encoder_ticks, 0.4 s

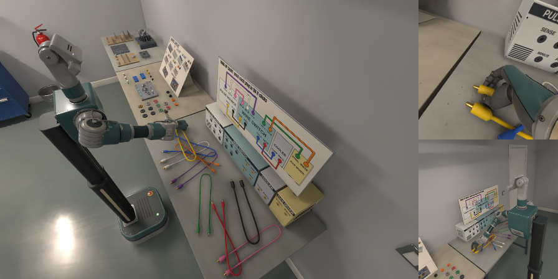R joints 64 -1 -119 65 -164 45 -49, 550 186 867, 7 37 -93, 99 -9 4, 17, tips 15 31 124, 24 64 125, 6 63 125, -10 40 63, -21 39 57. Torso joints 886. Base. Camera 222 -870 1979, 31 57 -76, 88 -48 1
2773,2031,689,2793,185,2563,1486,17,15,31,124,24,64,125,6,63,125,-10,40,63,-21,39,57,886,0,0,2048

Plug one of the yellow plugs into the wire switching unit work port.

2775,2033,689,2800,191,2565,1485,2,20,69,105,21,44,118,6,44,116,-10,40,58,-21,40,53,886,0,0,2048
